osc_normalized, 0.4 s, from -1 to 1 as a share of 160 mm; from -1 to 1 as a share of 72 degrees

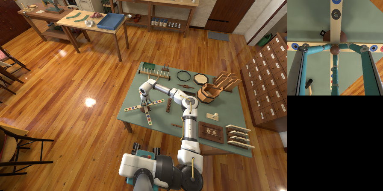R 546 101 904, 0 0 -100, 3 100 0, 24, tips 0 -19 199, 16 9 200, -15 9 199. Base. Camera 59 11 1907, 50 11 -86, 20 -98 0

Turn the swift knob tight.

[0.003, 0.001, 0.001, -0.001, -0.006, 0.179, 0.70, 0.000, -0.084, 0.020, 0.104, 0.063, 0.041, -0.096, 0.068, 0.038, 0.000, 0.000, 0.000]
